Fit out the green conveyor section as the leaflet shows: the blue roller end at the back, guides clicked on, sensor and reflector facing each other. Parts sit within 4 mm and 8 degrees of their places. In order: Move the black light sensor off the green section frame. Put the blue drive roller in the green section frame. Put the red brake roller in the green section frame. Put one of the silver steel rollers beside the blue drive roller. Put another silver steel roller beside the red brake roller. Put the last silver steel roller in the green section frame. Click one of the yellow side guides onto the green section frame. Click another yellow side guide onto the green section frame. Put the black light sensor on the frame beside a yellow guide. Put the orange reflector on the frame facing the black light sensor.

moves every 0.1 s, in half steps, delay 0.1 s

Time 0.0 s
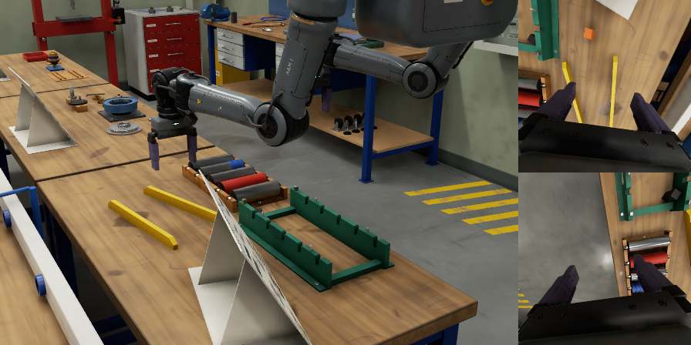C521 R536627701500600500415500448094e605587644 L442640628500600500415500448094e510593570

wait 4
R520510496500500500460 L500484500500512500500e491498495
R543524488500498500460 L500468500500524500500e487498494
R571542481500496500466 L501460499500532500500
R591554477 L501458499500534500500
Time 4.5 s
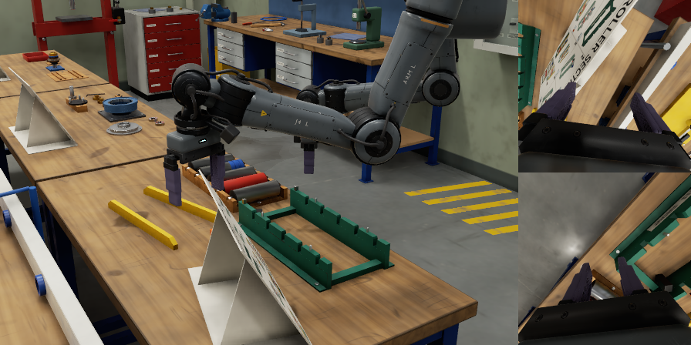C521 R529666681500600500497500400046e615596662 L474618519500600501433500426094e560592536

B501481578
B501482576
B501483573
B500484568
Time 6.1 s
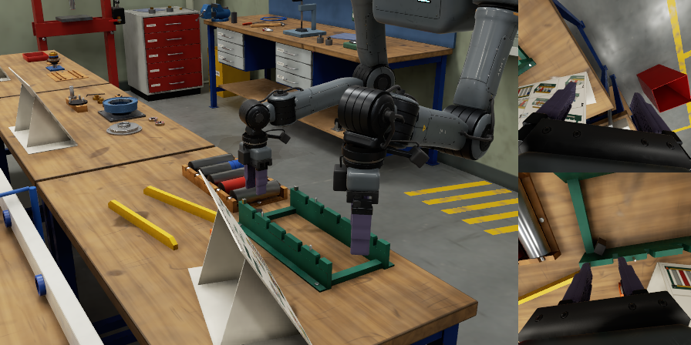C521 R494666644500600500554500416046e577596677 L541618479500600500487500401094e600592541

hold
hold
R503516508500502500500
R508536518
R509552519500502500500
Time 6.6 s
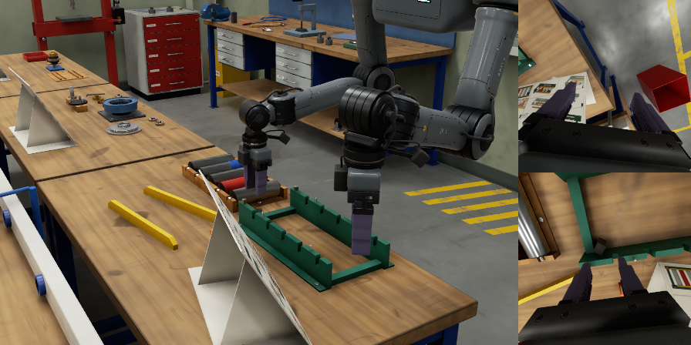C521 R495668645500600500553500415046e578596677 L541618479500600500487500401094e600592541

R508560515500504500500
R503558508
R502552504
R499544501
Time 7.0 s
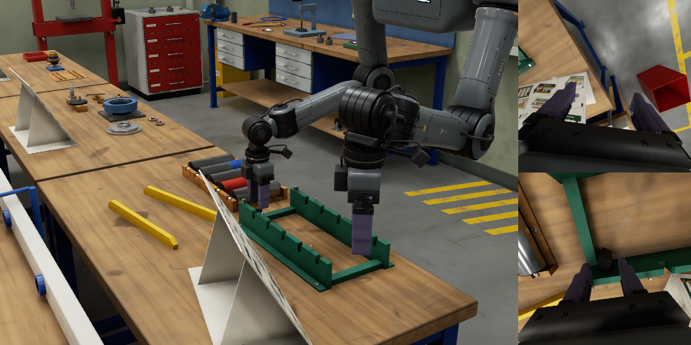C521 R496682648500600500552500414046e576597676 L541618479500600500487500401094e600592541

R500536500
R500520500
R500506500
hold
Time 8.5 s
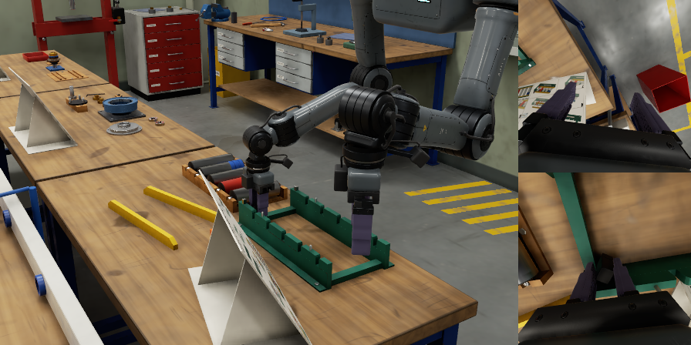C521 R497680648500600500552500414031e577596676 L541618479500600500487500401094e600592541

R501394501500496500500
R477396493500476500500
R444414484500454500500
R410450474501432499500
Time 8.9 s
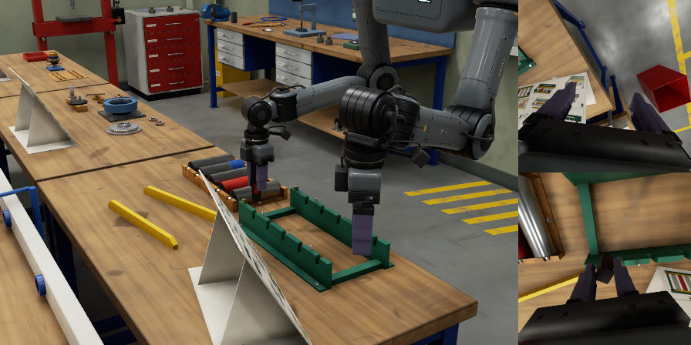C521 R492660647499600500566500425031e577596676 L541618479500600500487500401094e600592541

R391486468501418499500
R384508467500414500500
R388522468499418501500
R410552474499434501500
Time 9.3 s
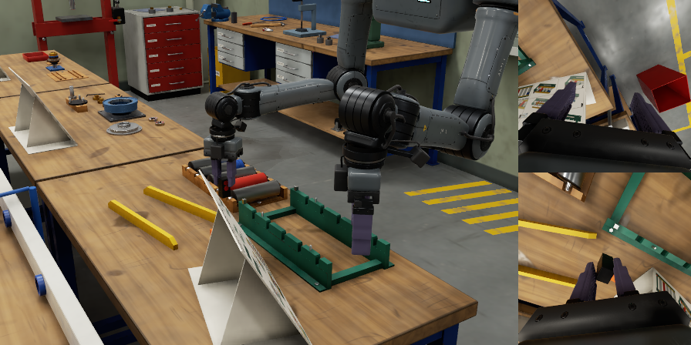C521 R465662638500600500599500485031e551597669 L541618479500600500487500401094e600592541

R435578482499452501500
R467574492499474501500
R490554499499492501500
R501530501
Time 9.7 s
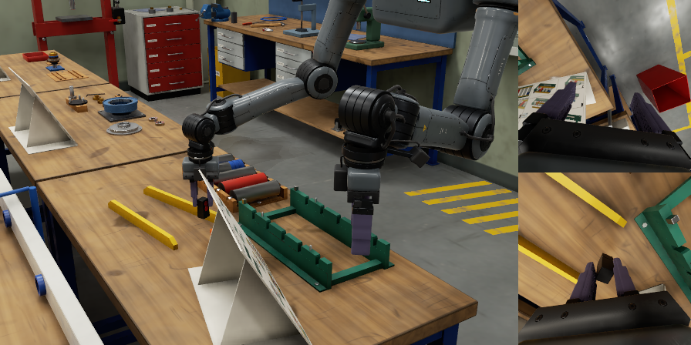C521 R458676637500600500600500502031e536593670 L541618479500600500487500401094e600592541

hold
hold
hold
R501520499501500499500
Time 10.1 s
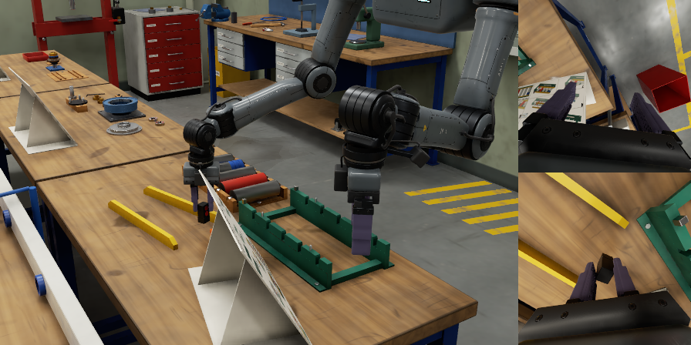C521 R458677637500600500600500502031e536593670 L541618479500600500487500401094e600592541

R501538499
R500540500
R500532500
R500526500
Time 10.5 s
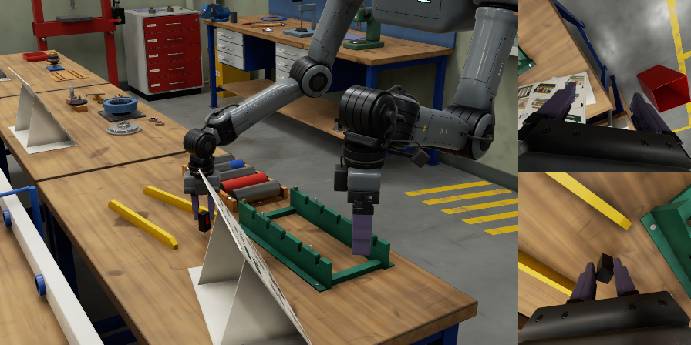C521 R459685637501600500600499502031e532591669 L541618479500600500487500401094e600592541

R500522500
R500514500
hold
hold
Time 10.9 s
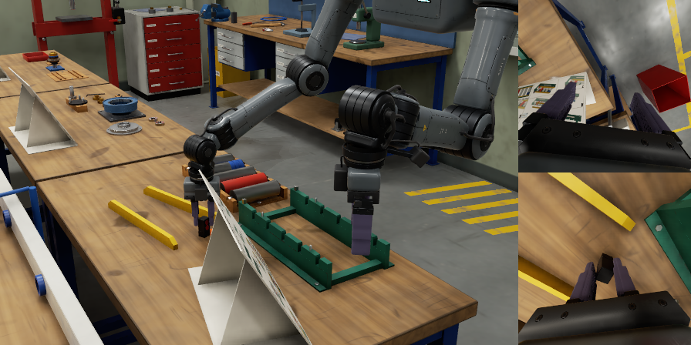C521 R458687636500600500600500502031e531591669 L541618479500600500487500401094e600592541

R500500500
hold
hold
hold
R500500500500500500517
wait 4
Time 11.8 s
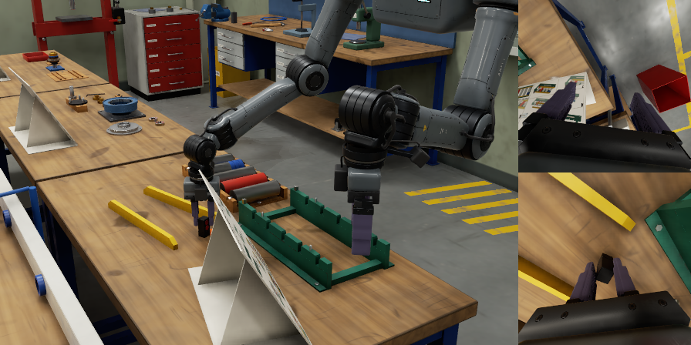C521 R458687637500600500600500502044e531591669 L541618479500600500487500401094e600592541

hold
hold
hold
R501478499
R503452500
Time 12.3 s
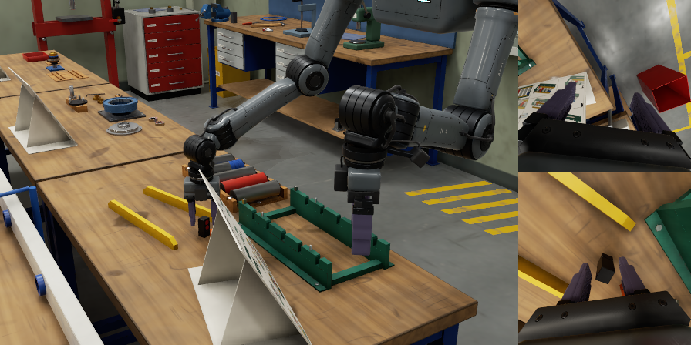C521 R458685636500600500600500502048e532591669 L541618479500600500487500401094e600592541

R503420500
R500396506500500500514
R500400535500510500500
R505422569501520499500
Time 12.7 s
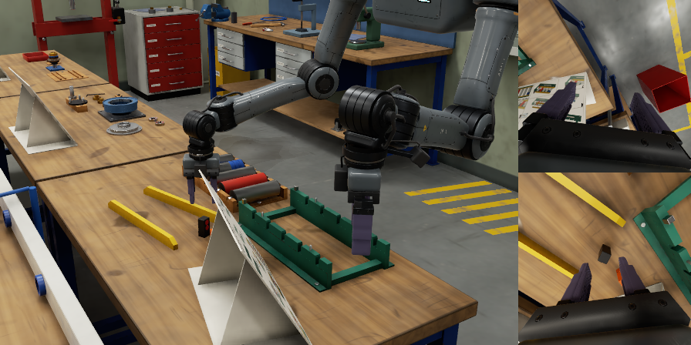C521 R458666639500600500600500499051e541594670 L541618479500600500487500401094e600592541

R507454602501528499500
R507478620501534499500
R509494627501538499500
R507498628500538500500
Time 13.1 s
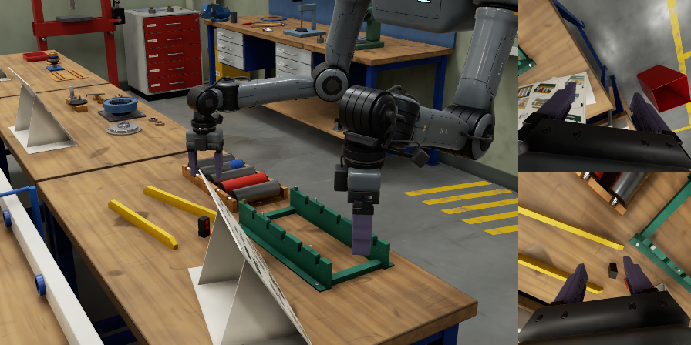C521 R460659664500600500597500475062e547596672 L541618479500600500487500401094e600592541

R507500628500536500500
R507498628500536500500
R507498628503538500500
R507500626503538500500
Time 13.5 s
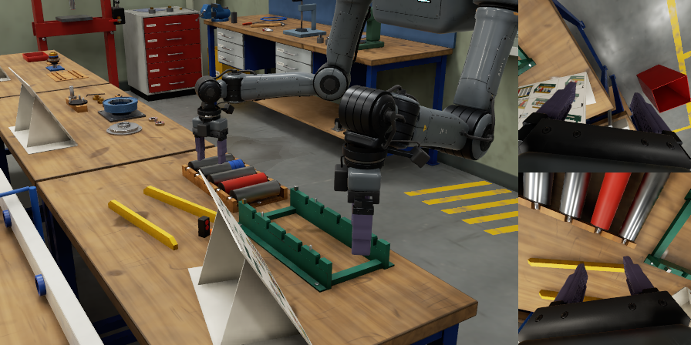C521 R461659692500600500586500449062e548596676 L541618479500600500487500401094e600592541

R507502626500536500500
R507502626500536500500
R507510626503536500500
R507522623503536500500
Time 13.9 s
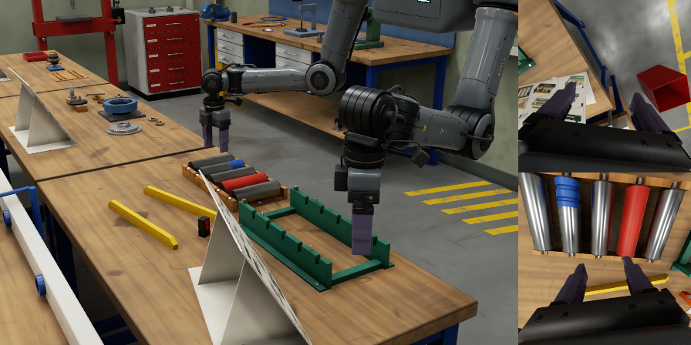C521 R462660720501600500568500427062e543594685 L541618479500600500487500401094e600592541

R506544609501532501500
R504562588501526501500
R505562554500516500500
R502548521
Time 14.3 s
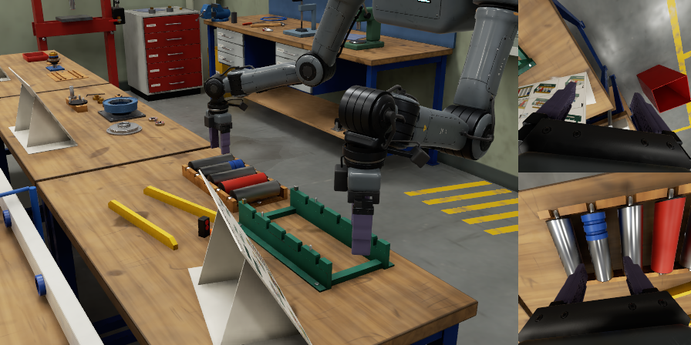C521 R463672739501600500552499415062e537589696 L541618479500600500487500401094e600592541

R500528503
hold
hold
R500500500
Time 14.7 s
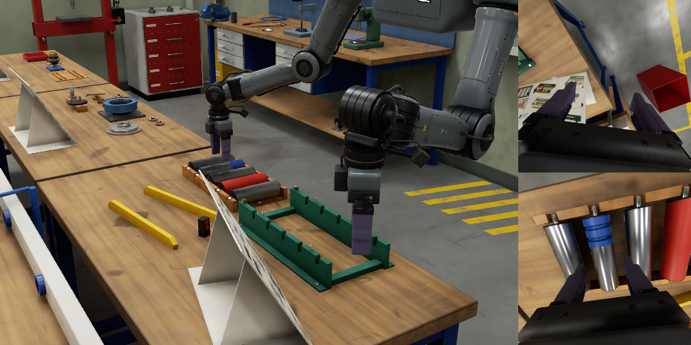C521 R464675740500600500552500415062e536588697 L541618479500600500487500401094e600592541

R500504500
R499518501
R497534503
R499548501
